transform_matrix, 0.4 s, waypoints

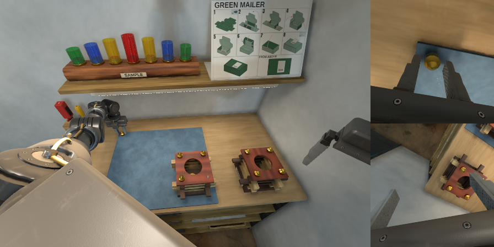R 405 -156 468, 0 0 -100, 19 98 0, 110. L 445 721 35, 0 0 -100, 58 -81 0, 36. Base. Head 32 46. Camera 120 43 766, 59 37 -72, 53 -85 0
right matrix: -0.981 0.195 0.000 0.405 0.195 0.981 0.001 -0.156 0.000 0.001 -1.000 0.468; gripper: 0.110
left matrix: 0.811 0.585 0.001 0.445 0.585 -0.811 -0.001 0.721 0.000 0.002 -1.000 0.035; gripper: 0.036
base: 0.000 0.000 0.000
head: 0.555 0.800

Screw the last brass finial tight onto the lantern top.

right matrix: -0.981 0.195 0.000 0.404 0.195 0.981 0.002 -0.156 0.000 0.002 -1.000 0.468
left matrix: 0.811 0.585 0.003 0.445 0.585 -0.811 0.003 0.720 0.004 -0.001 -1.000 0.024
